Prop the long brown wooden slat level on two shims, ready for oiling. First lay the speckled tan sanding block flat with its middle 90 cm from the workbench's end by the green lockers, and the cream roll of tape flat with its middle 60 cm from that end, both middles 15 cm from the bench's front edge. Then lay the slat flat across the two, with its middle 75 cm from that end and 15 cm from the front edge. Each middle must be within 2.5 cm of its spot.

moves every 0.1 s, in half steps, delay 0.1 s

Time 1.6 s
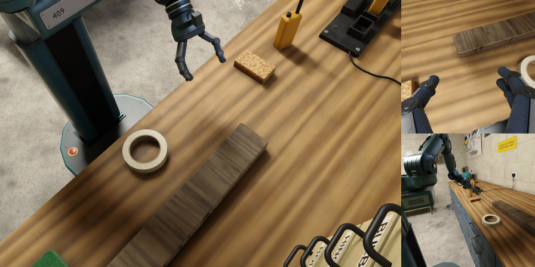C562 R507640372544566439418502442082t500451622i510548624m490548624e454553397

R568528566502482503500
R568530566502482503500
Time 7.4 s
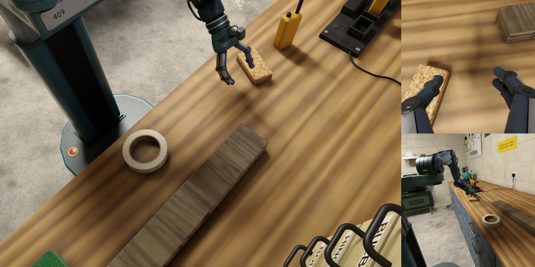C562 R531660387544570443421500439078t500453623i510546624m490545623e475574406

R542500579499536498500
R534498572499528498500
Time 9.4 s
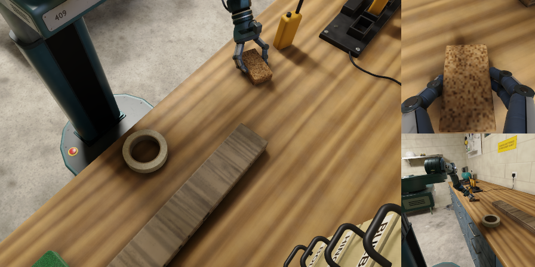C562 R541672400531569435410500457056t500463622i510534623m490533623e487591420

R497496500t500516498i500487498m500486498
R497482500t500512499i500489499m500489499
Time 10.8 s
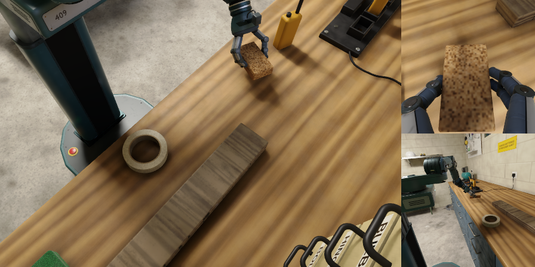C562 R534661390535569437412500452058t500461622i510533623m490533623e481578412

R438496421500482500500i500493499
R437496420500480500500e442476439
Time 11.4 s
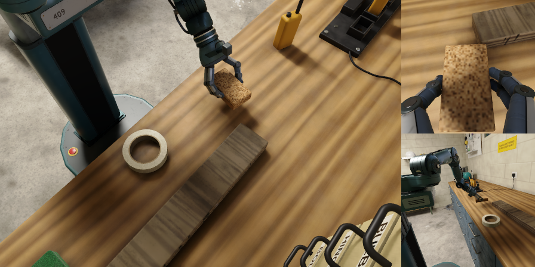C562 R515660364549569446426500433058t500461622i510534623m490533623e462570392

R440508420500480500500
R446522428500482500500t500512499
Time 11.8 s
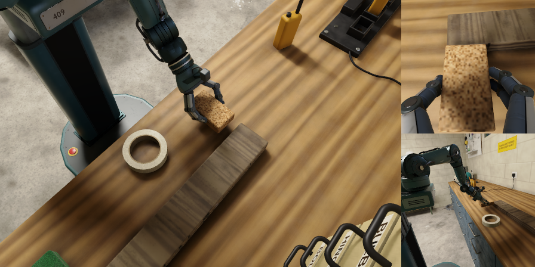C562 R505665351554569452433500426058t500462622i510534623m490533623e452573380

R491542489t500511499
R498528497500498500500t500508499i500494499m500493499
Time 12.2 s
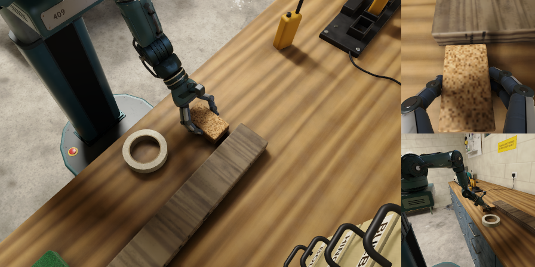C562 R505672350555569453435500424059t500461622i510534623m490534623e453579378

Rt500498500i500502500m500502500
Rt500497500i500504500m500503500
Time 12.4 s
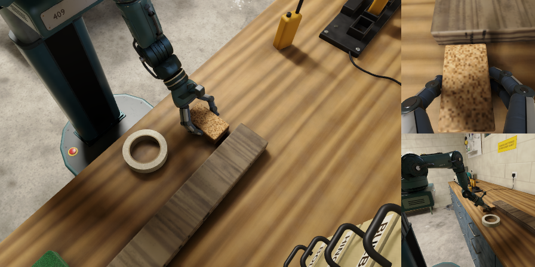C562 R504672350555569453435500424061t500459622i510535623m490534623e453579378

Rt500496500i500505500m500505500
Rt500494500i500509500m500509500
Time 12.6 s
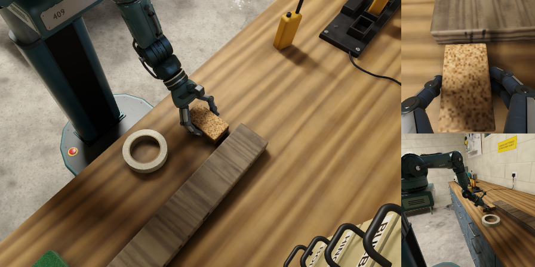C562 R504672350555569453435500424065t500458622i510537623m490536623e453579378

Rt500497500
hold
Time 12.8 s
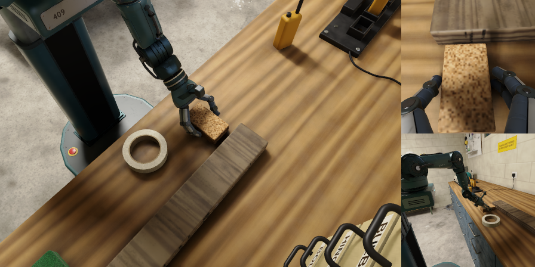C562 R504672350555569453435500424073t500455622i510542623m490542623e453579378

hold
R497482502
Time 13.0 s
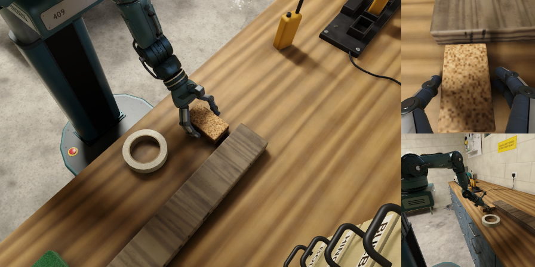C562 R504672350555569453435500424075t500455622i510544623m490544623e453579378

R492456506t500502500i500500499m500499500
R477438503500502500500t500512500i500491500m500490500
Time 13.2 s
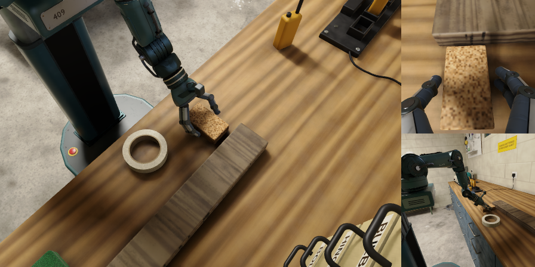C562 R504668350555569453435500424074t500455622i510544623m490544623e451575379

R459430494500504500500t500514500i500488500m500488500
R439444477501508502500t500510500i500488500m500488500
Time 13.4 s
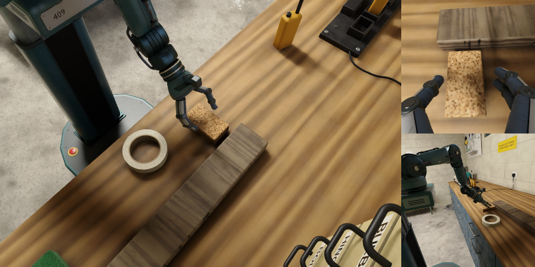C562 R500660350554569452434500425059t500464622i510538623m490537623e448568379

R421472461501508502500t500505500i500490500m500495500
R413490451501508502500t500502500i500495500m500495500e446482474
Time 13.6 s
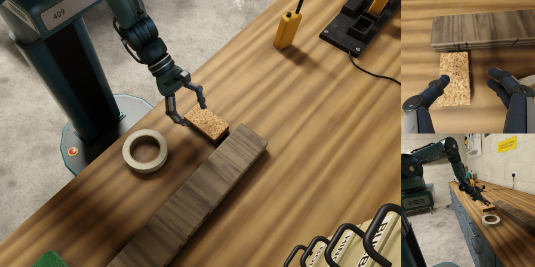C562 R492657346552570451432500427050t500468622i510532623m490532623e442563377

R411496448502510503500t500504500i500496500m500496500
R411498448504510502500t500504500i500497500m500496500
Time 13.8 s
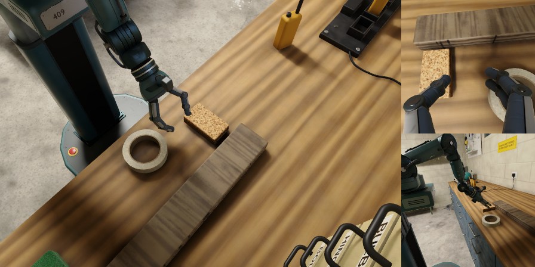C562 R479656339549571450428500430045t500470622i510529623m490529623e436562374

R411500448503510500500t500513497i500490498m500490498e461490457
R413506451501510502500t500505499i500496499m500496499e473492453
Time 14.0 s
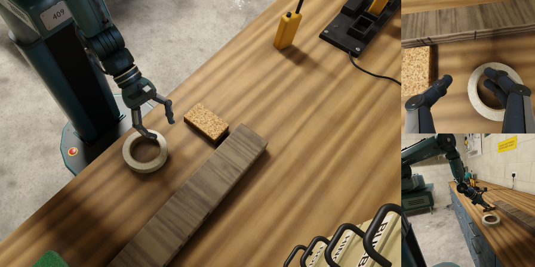C562 R469657333547572449426501433034t500476621i510524622m490524622e432560369

R419512455502508503500t500498500i500502500m500501500
R428516460501508502500
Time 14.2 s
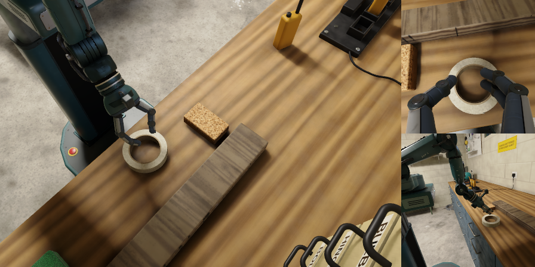C562 R461658328545573448424501435037t500474621i510525622m490525622e428560364

R438518470501506502500
R461512483
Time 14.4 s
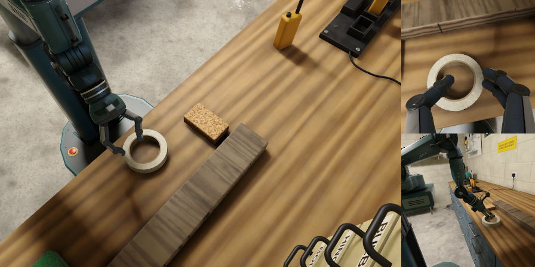C562 R455660325544573447423501437041t500472622i510528623m490527623e424562361

R484506492
Re511502491
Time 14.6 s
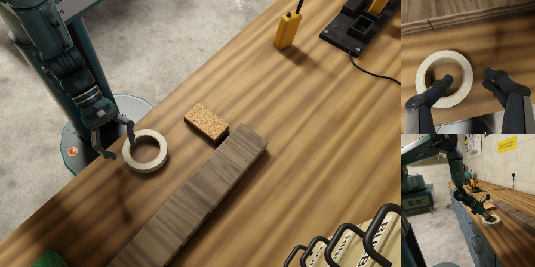C562 R454661325544573448423501436041t500472622i510528623m490527623e423562359

Re511498491
hold
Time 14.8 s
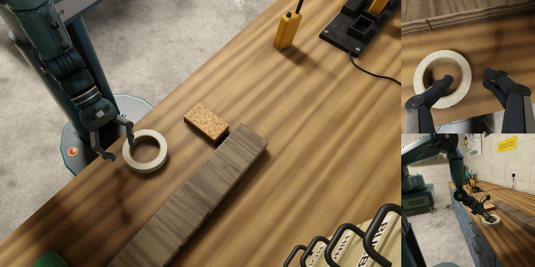C562 R454660325544573448423500436042t500472622i510528623m490527623e424562358

hold
hold
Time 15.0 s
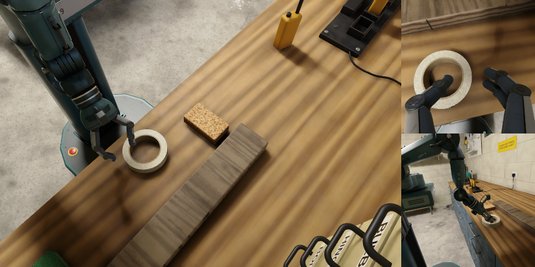C562 R454661325544573447423500437042t500472622i510528623m490527623e425562358

R500498503
R501502502
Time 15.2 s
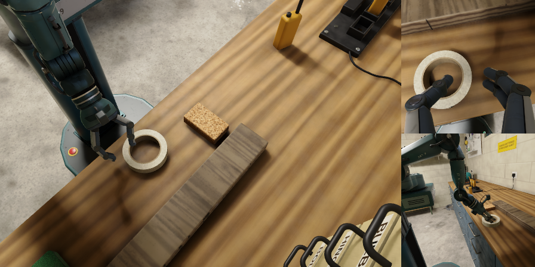C562 R454661325544573447423500436042t500472622i510528623m490527623e425562358

R505518496
R507534492t500504500i500496500m500496500
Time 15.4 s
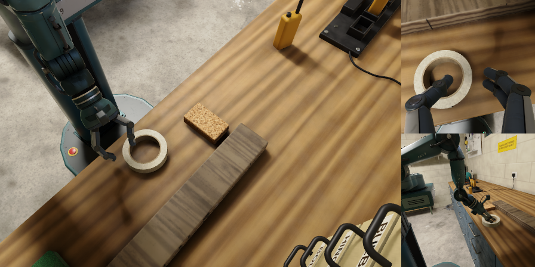C562 R454663324544573447423500437041t500472622i510528623m490527623e425564358

R510542490
R510542490t500509500i500491500m500491500
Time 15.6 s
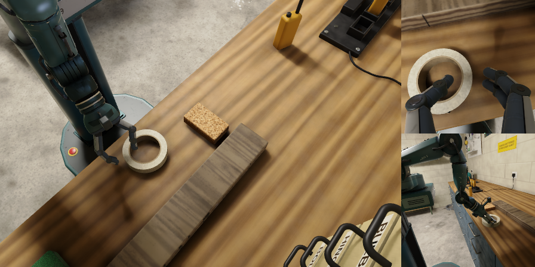C562 R455667323544573447423500437037t500474622i510526623m490525623e427568356

R507534492t500511500i500489500m500489500
R503522495t500511500i500489500m500489500
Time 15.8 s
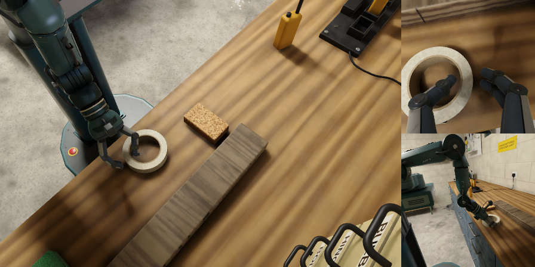C562 R456671322544573448423500436026t500480622i510520623m490520623e428572355

R502510499t500504499i500497499m500497499
Rt500511495i500492497m500492497
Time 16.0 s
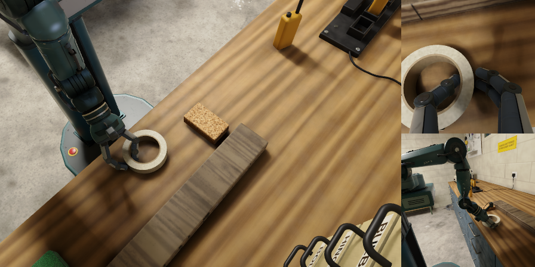C562 R457672322544573447423500437016t500485622i510515623m490515623e429573354

Rt500521489i500483493m500483493
Rt500525487i500480492m500480492
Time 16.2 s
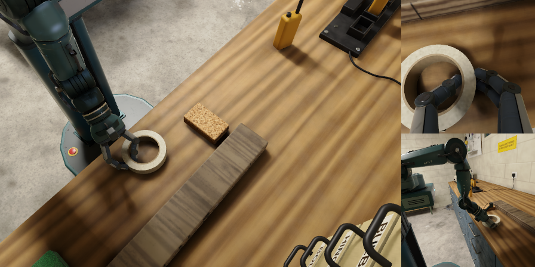C562 R456672322544573447423500437011t500488620i510512621m490513622e429574354

Rt500522488
Rt500522488m500481492
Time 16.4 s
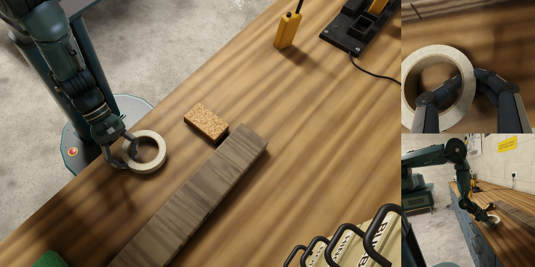C562 R456672322544573447423500437010t500488620i510512622m490513622e429574354

hold
hold
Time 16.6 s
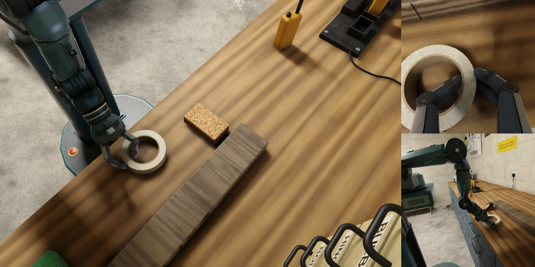C562 R456672322543573447423500437010t500488620i510512622m490513622e429574354

Rt500521489i500483493
R498496501
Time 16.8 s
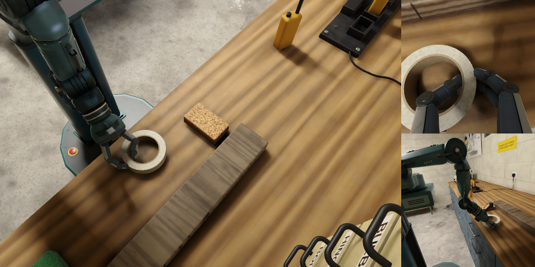C562 R456672322544573447423500437010t500488620i510512622m490513622e429574354

R498480501
R498462501
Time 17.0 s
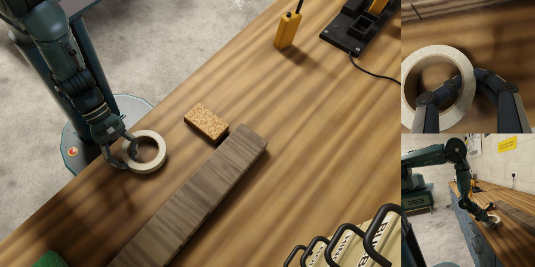C562 R456670322544573447423500436010t500488620i510512622m490513622e428572354

R500448500t500520489i500484493m500483492
R501446502t500520490
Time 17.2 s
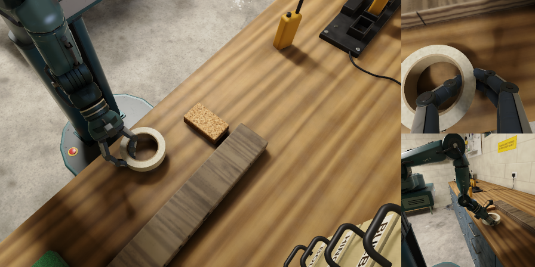C562 R456665322544573447423500436010t500488620i510512622m490513622e427567355

R500466503t500519490i500485493
hold
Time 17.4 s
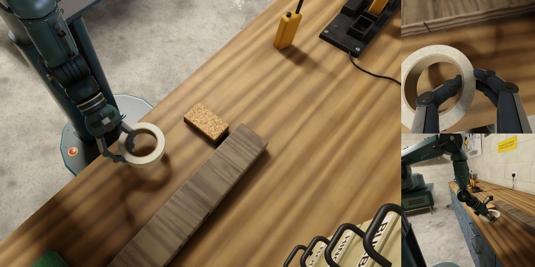C562 R456661322544573447423500436010t500488620i510512622m490513622e426563357

R500498500m500484493
hold
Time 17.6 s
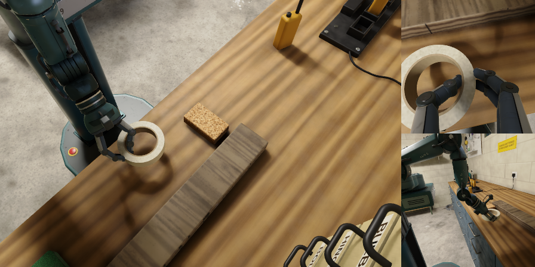C562 R456661322544573447423500436010t500488620i510512622m490513622e426563357

R498500494500502500500
R489498473500508500500
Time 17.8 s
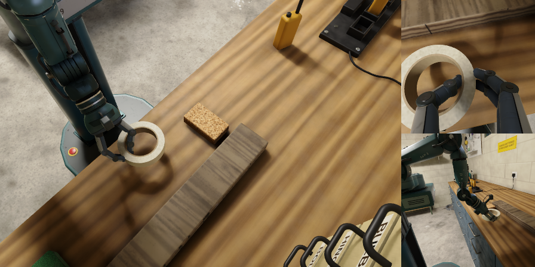C562 R456661321543573447422500437010t500488620i510512622m490513622e426563356

R482496448500514500500
R475496423499522498500
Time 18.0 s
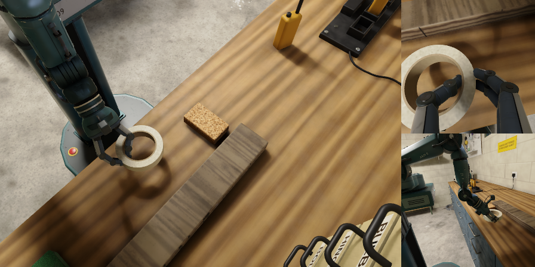C562 R454661314539573444418500443010t500488620i510512622m490513622e424563354

R470498407499528498500
R469504402500532500500e480520462
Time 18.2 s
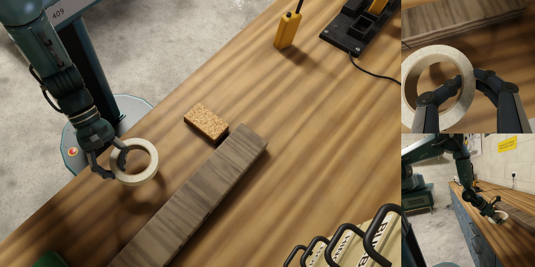C562 R450661303533573440412500452010t500488620i510512622m490513622e421564349

R471514408500530500500
R478534433500524500500
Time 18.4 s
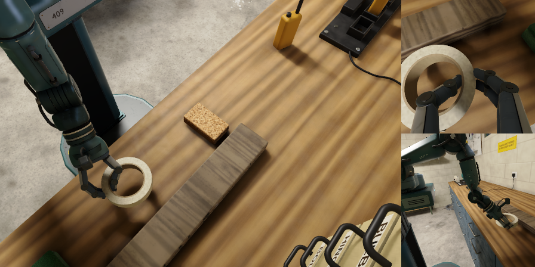C562 R447662295528573438408501460010t500488620i510512622m490513622e420567345

R486548460500516500500
R495544484498508501500
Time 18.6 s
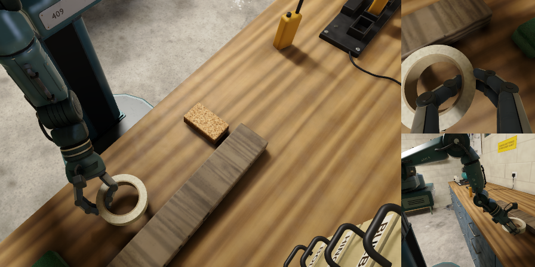C562 R446668290524573436406501466010t500488620i510512622m490513622e421572342

R498532497t500514494i500490496m500488495
R500516503t500504499i500497499m500496499
